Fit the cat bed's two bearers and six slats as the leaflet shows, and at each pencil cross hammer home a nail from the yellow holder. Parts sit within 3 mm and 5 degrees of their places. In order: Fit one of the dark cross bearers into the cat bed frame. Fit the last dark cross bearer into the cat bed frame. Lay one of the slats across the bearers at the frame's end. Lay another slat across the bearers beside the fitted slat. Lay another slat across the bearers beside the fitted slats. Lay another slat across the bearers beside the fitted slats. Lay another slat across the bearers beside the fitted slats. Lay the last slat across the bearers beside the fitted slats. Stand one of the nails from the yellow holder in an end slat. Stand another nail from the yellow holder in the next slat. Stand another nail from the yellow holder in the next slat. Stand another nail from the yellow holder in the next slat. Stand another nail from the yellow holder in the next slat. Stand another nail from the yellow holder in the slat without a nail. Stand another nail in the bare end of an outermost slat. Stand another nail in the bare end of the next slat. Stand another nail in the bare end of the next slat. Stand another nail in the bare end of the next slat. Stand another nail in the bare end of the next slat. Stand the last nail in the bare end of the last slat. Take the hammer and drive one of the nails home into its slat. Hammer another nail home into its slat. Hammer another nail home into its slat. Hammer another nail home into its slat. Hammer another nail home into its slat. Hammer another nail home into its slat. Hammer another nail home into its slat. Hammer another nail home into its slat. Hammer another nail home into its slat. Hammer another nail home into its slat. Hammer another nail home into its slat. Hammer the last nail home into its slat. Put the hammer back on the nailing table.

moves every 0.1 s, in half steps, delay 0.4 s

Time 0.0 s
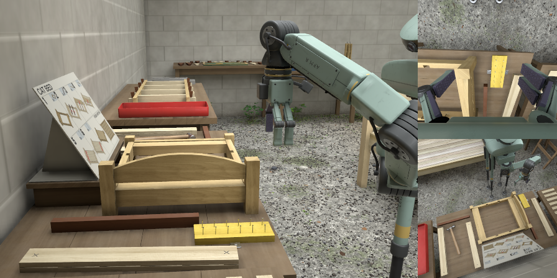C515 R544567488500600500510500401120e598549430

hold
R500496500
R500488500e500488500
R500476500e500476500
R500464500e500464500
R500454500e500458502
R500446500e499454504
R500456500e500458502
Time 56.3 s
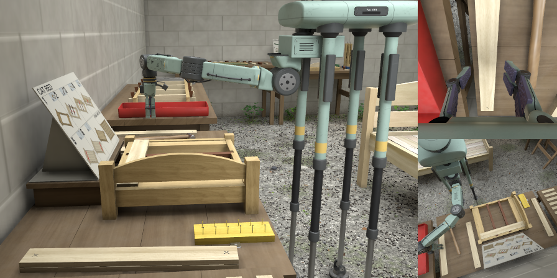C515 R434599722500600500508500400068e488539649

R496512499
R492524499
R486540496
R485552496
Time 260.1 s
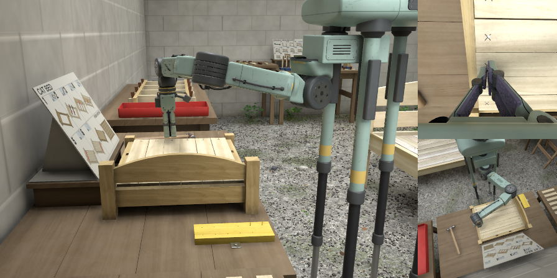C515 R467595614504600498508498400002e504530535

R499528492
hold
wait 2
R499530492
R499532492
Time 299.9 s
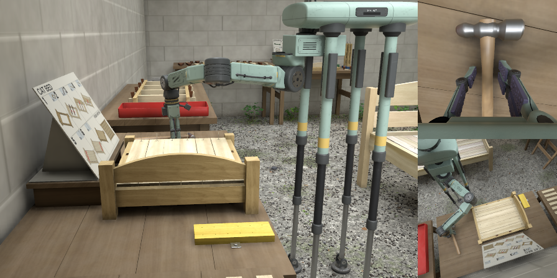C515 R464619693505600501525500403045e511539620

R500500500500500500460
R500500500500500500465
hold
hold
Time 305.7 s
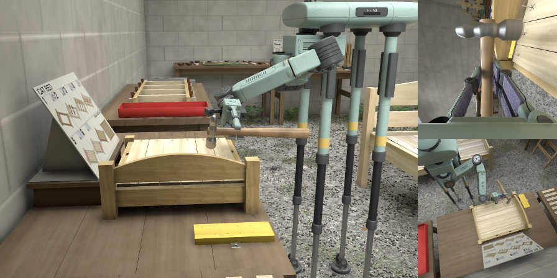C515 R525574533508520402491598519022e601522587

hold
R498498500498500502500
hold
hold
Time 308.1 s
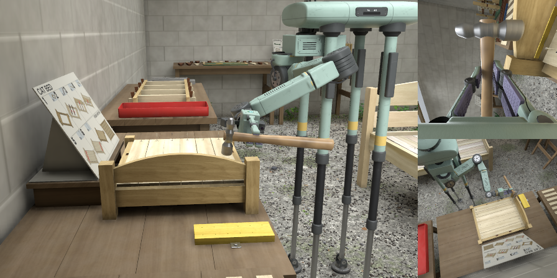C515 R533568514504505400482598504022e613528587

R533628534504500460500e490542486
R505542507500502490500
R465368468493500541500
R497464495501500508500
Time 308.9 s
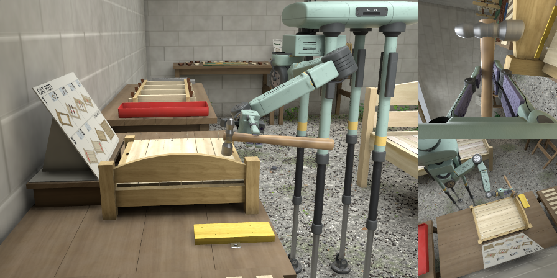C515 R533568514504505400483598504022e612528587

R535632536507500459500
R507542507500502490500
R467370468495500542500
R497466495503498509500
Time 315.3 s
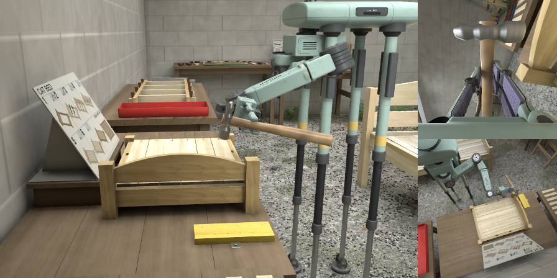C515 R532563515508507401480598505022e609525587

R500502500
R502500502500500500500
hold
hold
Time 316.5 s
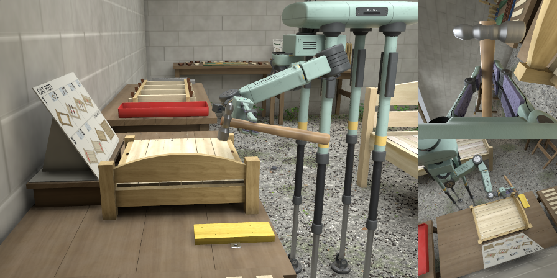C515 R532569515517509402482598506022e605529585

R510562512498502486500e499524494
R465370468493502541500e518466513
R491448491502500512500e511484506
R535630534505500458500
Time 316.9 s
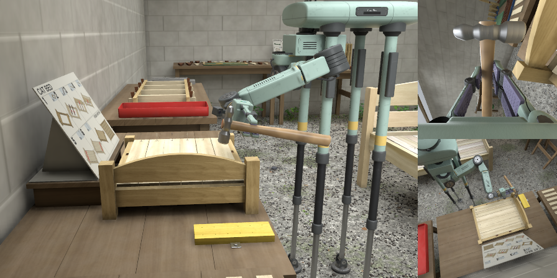C515 R532569515517509402483598506022e604528585

R510560512499502484500
R468374471494500540500
R491446493502498514500
R533630534506500460500
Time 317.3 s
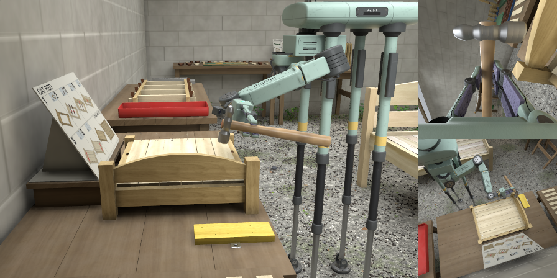C515 R533569515517509402482598506022e605529585

R510568512501502484500e497524493
R467370468494500540500e520468511
R493448493502498512500e507484505
R535632534505502458500e480540489
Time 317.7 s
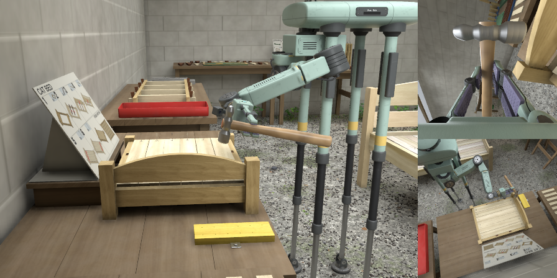C515 R532568515517508402482598505022e604528585

R510566512501502484500e495518495
R465358468495500544500e518460513
R480376489502498525500e516450515
R519534533503502470500
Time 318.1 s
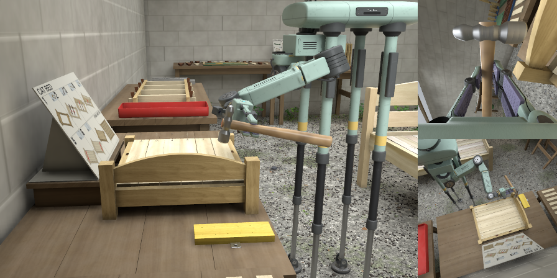C515 R532569515517508402482598505022e605529585

R525606536501502458500
R512566516501500480500
R503524505
R502512502
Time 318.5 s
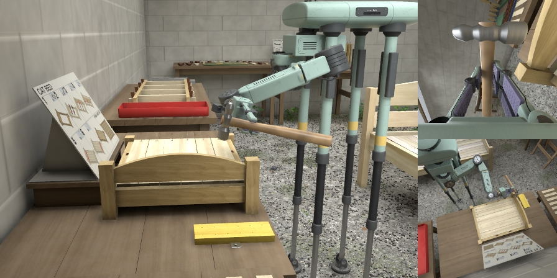C515 R532564515517509402480598506022e605527586

hold
hold
hold
R499486508
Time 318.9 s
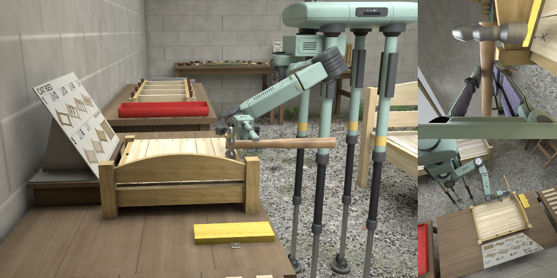C515 R535579520517507402499600507022e603530584

R495474517502498502500
R488468526511496510500
R481476531522494516500
R472482538533494523500
R465488543540494529500
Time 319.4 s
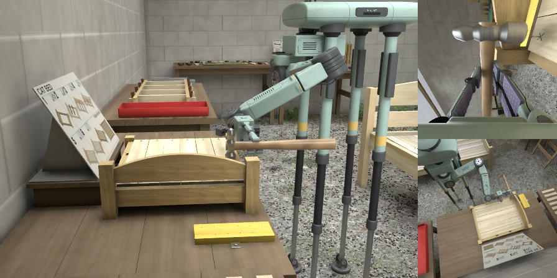C515 R535579520517507402499600507022e603530584

R460490546546492530500e500506498
R460492546546490530500e488490500
R456492548546490532500e486490500
R456490550546490532500e488504496
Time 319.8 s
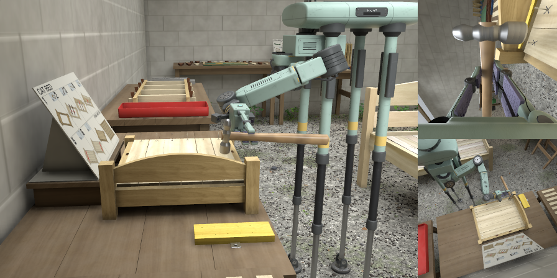C515 R531574527519523405489597521022e604528585

R460494550546492532500e497514495
R464494549546490530500e494494501
R470498550542484529500e490496500
R474498549535474524500e481506495
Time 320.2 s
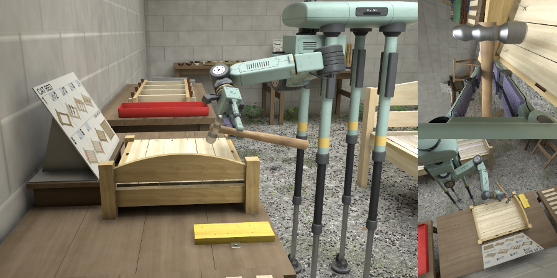C515 R522573536516557419467580550022e602527585

R480504549531464521500e475506494
R484504550530458517500e474486500
R490504551526456516500e480488501
R492504553526454514500e484498499
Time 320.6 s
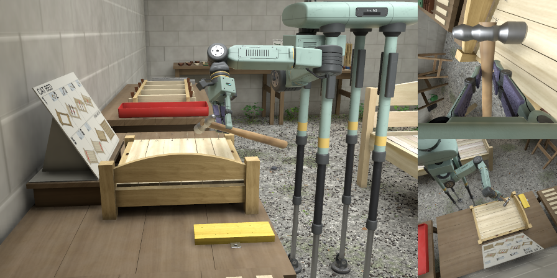C515 R515572547507582443448552568022e601528585

R492506553528454515500e489490502
R492506553528454515500e495488503
R492504553526454516500e504498501
R492506553528454517500e509518495
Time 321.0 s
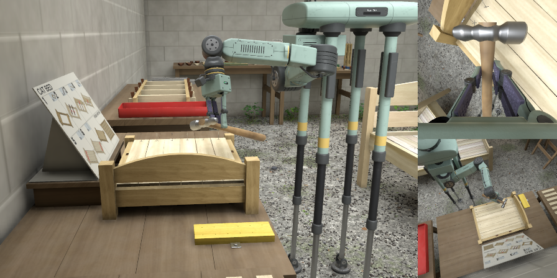C515 R511573557509593464424530558022e595527584

R492506553528454515500e511526494
R492508551526456514500e515528494
R492516547524460514500e521530495
R494528540522464514500e523534496
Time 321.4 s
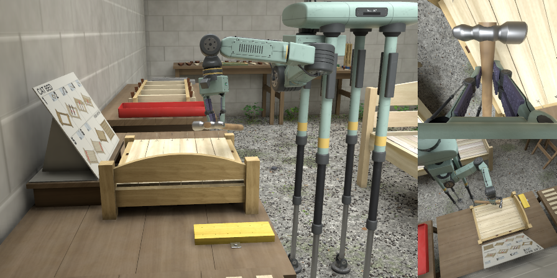C515 R509575568507599486406512533022e594526584

R496552524513478508500e521540495
R498572512506492503500e511540496
R499572504e503532496
R500556500
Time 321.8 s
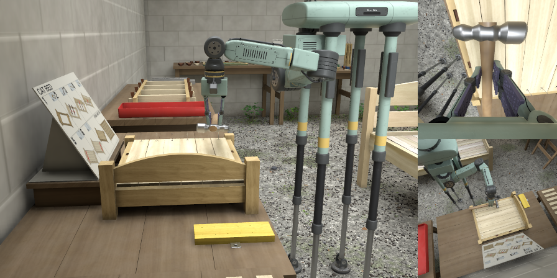C515 R507577579498600506400498503022e597532583

R500536498
R502528498498500500523
R502516500
hold
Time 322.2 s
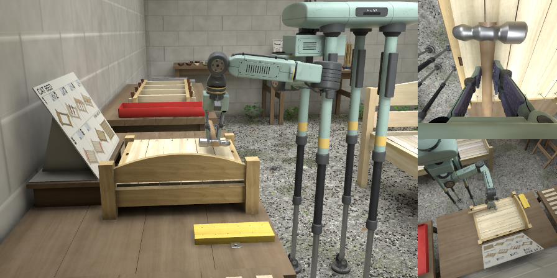C515 R507590582494599512400495492022e600540582

R500500500
hold
hold
hold
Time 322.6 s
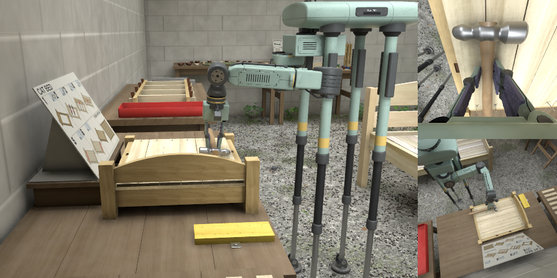C515 R507597582494599512400495493028e600543582

hold
R500496502492500497500
R499492504485500496500
R499490508477500492500
R499494506477498492500e481460503
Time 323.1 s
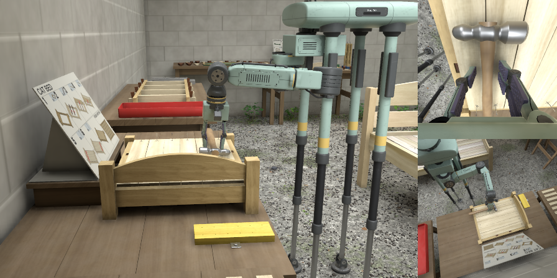C515 R507597582494599512400495493046e600543582

R499502504485500494500
R500510502492500497500
hold
R500504502500500500500
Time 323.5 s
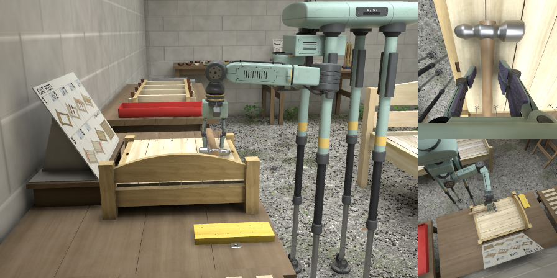C515 R507596583497600502400497493045e599540582

hold
R500500500500500500460
R500500500500500500460
R500500500500500500460
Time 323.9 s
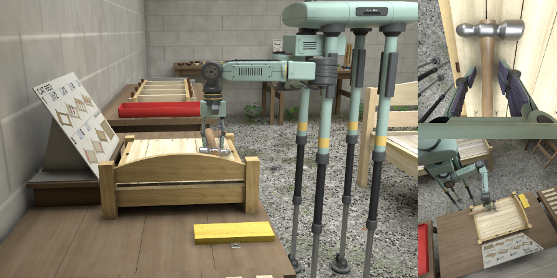C515 R507597583500600494400500493045e597536582

R500500500500500500461
hold
hold
hold
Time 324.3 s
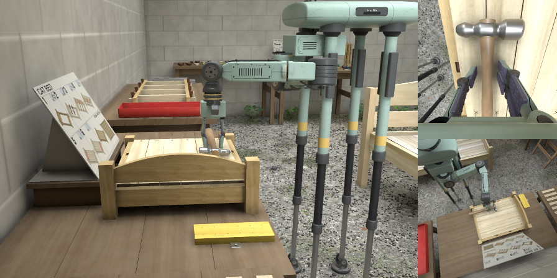C515 R507597584500600494400500493039e597536582

hold
hold
hold
hold
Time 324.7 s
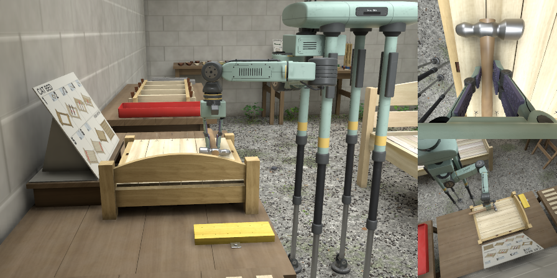C515 R507597584500600494400500493023e597536582

hold
R500484500
R500464500
R500438500
R500420498e499460508
R501418492498504500500e496456510
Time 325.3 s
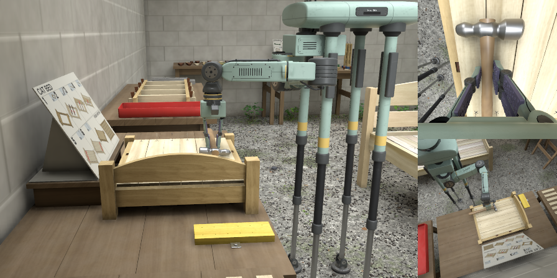C515 R507597584500600494400500493022e597536582

R502428486494510497500e494462509
R503450478489524492500e491470507
R502470472482538489500e489474506
R504484464478546486500e491480505
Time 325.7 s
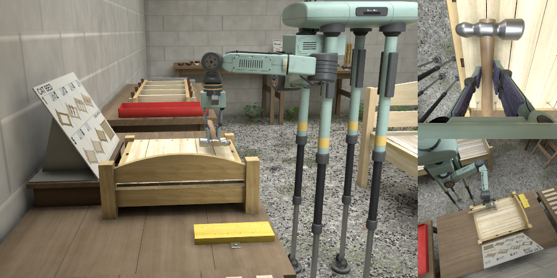C515 R507587584500600495400500493022e597532583

R504486460476548486500e497480506
R505486456476548486500e503480507
R507486457476550488500e509482507
R507486455476550488500e515486506
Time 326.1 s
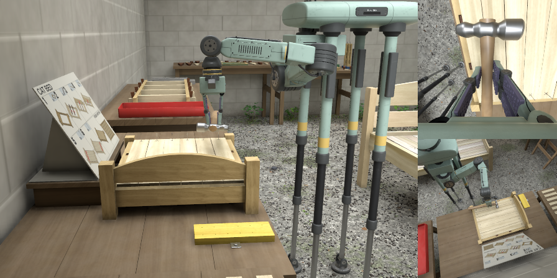C515 R507576579503599488401505509022e595525584

R507488457474548486500e515486506
R507490457469540481500e503478509
R507492457462534474500
R506490460460528471500e484490501
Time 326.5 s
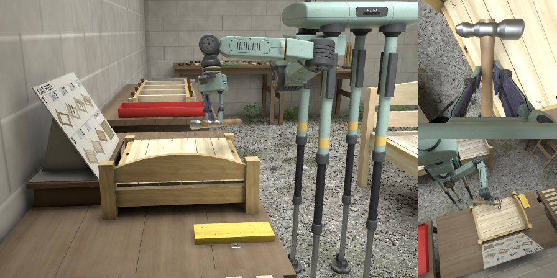C515 R508574571506595470411518541022e595522586

R506492460458524471500e482498499
R509494459456524473500e486500500
R509494459456524473500e490504498
R509496459458524473500e494502499
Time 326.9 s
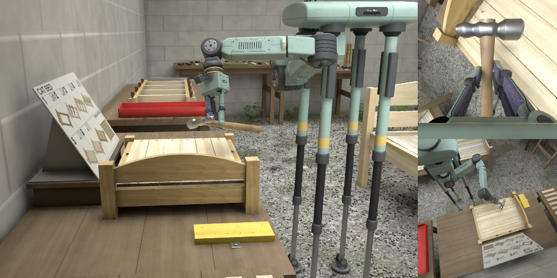C515 R510572561507586449431541559022e596518587

R509498455458524471500e498506498
R509500455458522473500e503512494
R512502451460520473500e503508496
R517508434463514476500
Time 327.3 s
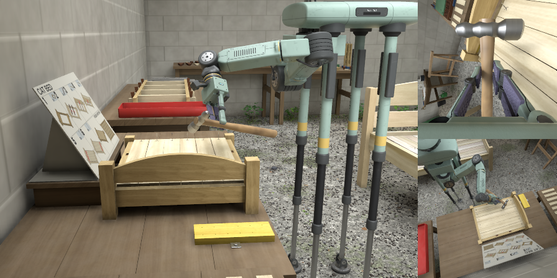C515 R511571553511564424453571553022e593518587

R524514415465508476500
R527520405467504479500
R526520413470504483500
R521516432478504486500
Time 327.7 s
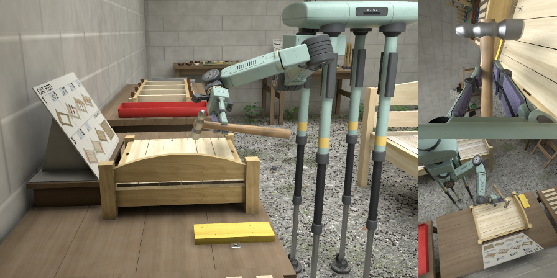C515 R513571543508537408478591535022e593520586

R515510456487502492500
R508504475492500497500
hold
hold
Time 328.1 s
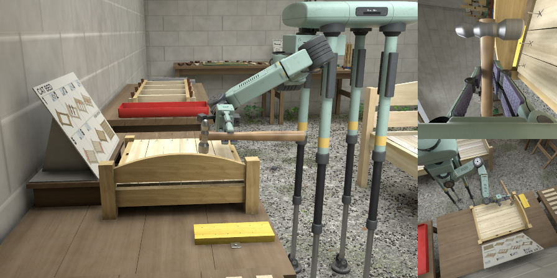C515 R518575525508514401495599513022e592521585

hold
R502498500
hold
R502498500
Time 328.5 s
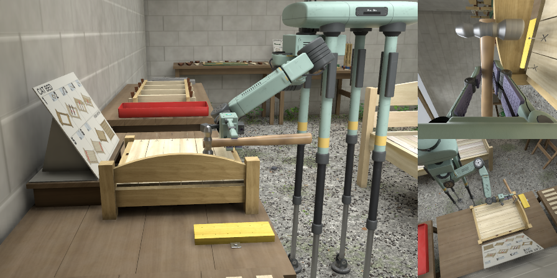C515 R520577519507507401500600507022e591523585

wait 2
R482418483500502502500e517476511
R472372471e535488508
R512500490e540552488
R552664516498502502500e529612472
R515566504
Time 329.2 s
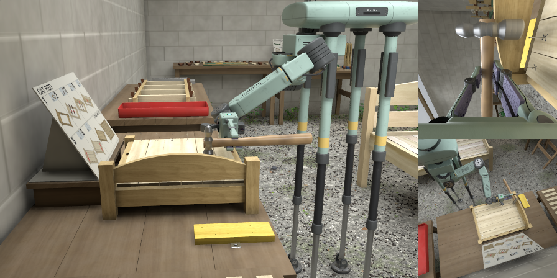C515 R520577519508507401499600507022e591523585

R460364484
R475408494
R528594517e500540490
R546668515497500508500e507580481
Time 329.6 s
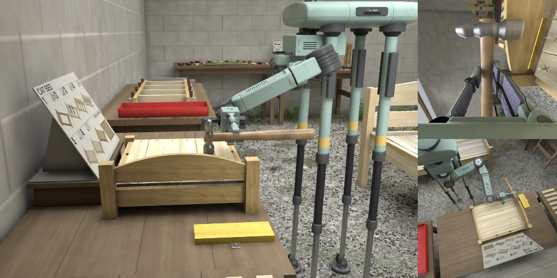C515 R523579517506507400499600507022e598532583

R493476483494500538500e512508500
R461348467497500544500e510456512
R496478501503500494500
R535636536505500454500
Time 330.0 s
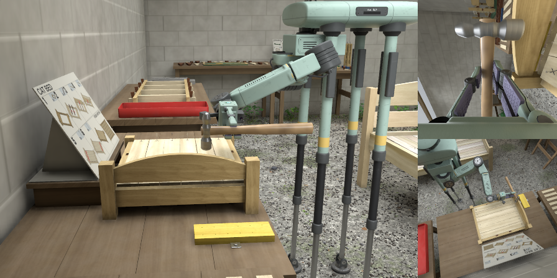C515 R521574517506507400498600507022e597528584

R500516502498502498500
R466366470495500542500
R502486500502498500500
R535636534505500458500
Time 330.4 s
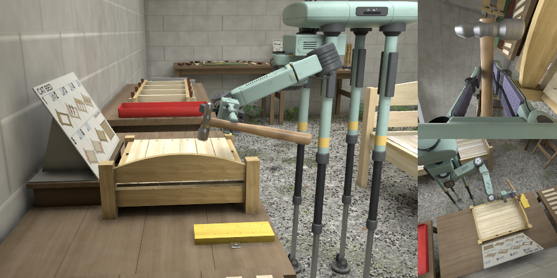C515 R520569514506507400484599506022e598528584

R498518500498502500500
R467364468495500544500
R504484501502498500500
R535636534505500458500
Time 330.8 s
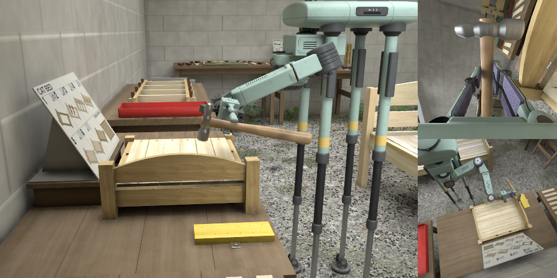C515 R520569515506507400485599506022e598527584

R498520502498502500500e502512498
R468370471495500542500e513470510
R502482500502498500500e504498501
R535634534505500458500e488540488
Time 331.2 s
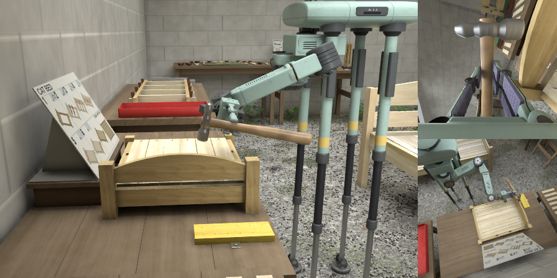C515 R520569515506507400485599506022e597527584

R500526502498502498500e500510498
R468368471493500541500
R504486503502498500500
R535632534504502460500
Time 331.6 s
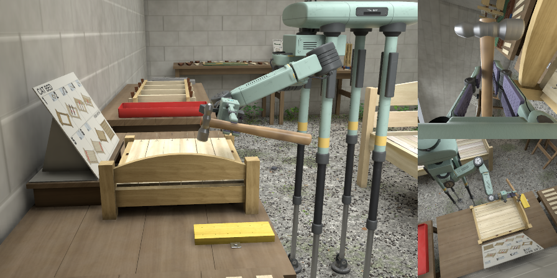C515 R520568514506507400484599506022e598527584

R500520500498502498500
R469370469495500542500
R502488502502498500500
R533634534504500460500
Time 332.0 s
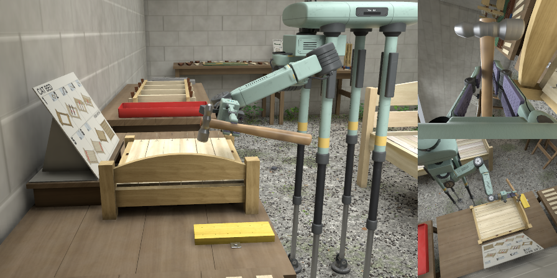C515 R520569515506507400485599506022e598528584

R500522502498502498500
R468370471495500542500
R504488503502498500500
R533634532505500458500e486544488
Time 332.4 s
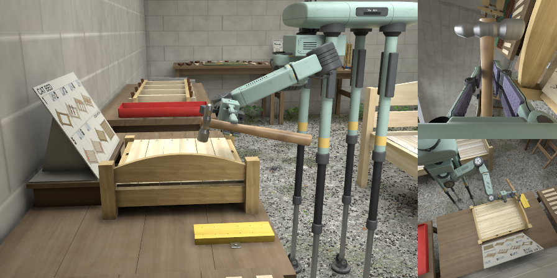C515 R520569514506507400484599506022e597527584

R500522500498502498500e503514496
R464350470495500544500
R486400498500500514500
R518558539504502464500
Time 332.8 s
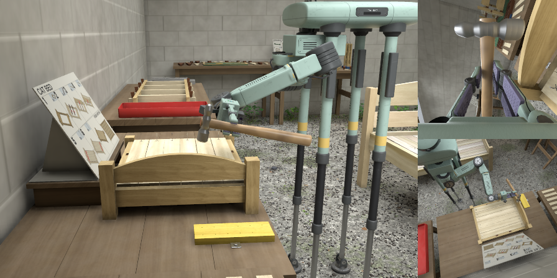C515 R520569515506507400484599506022e597527584

R521604536502502460500
R508558515
R504520503
hold
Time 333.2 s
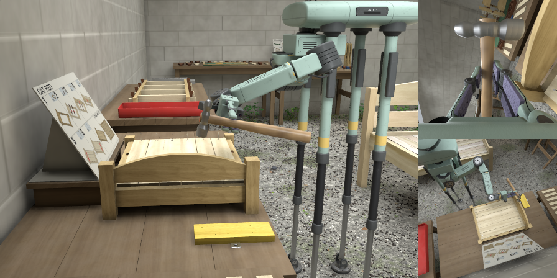C515 R519563514506507400481598505022e598525585

hold
hold
hold
hold
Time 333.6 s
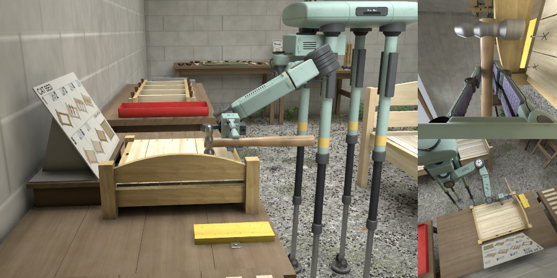C515 R521577519506507400499600507022e596528584

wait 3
R480418474497494532500
R470372457494490552500
R504498490498492510500
R541662535505498454500
R512560512501500484500
